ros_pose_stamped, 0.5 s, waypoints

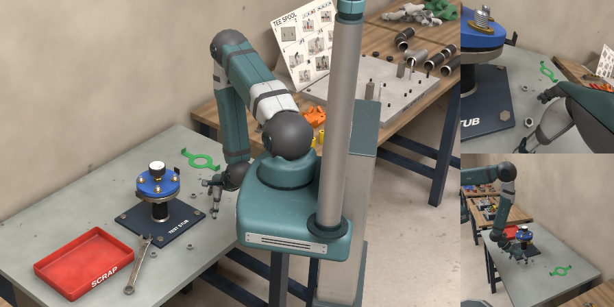R 318 -296 35, 24 7 -97, 32 -95 1, 96, tips 15 -12 123, 21 104 125, 4 105 125. Base. Camera -112 1333 1333, 19 -81 -55, -97 -23 0
pose: {position: {x: 0.3176, y: -0.2959, z: 0.0352}, orientation: {x: -0.979, y: -0.162, z: -0.126, w: 0.017}}
gripper: {position: 0.0960}
thumb: {thumb_x: 0.0150, thumb_y: -0.0123, thumb_z: 0.1230}
index: {index_x: 0.0206, index_y: 0.1038, index_z: 0.1248}
middle: {middle_x: 0.0038, middle_y: 0.1052, middle_z: 0.1252}
base: {forward: 0.0000, left: 0.0000, turn_left: 0.000}

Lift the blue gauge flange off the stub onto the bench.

pose: {position: {x: 0.3269, y: -0.2912, z: 0.1088}, orientation: {x: -0.976, y: -0.186, z: -0.116, w: 0.019}}
gripper: {position: 0.0700}
thumb: {thumb_x: 0.0152, thumb_y: 0.0054, thumb_z: 0.1240}
index: {index_x: 0.0211, index_y: 0.0871, index_z: 0.1255}
middle: {middle_x: 0.0039, middle_y: 0.0882, middle_z: 0.1251}
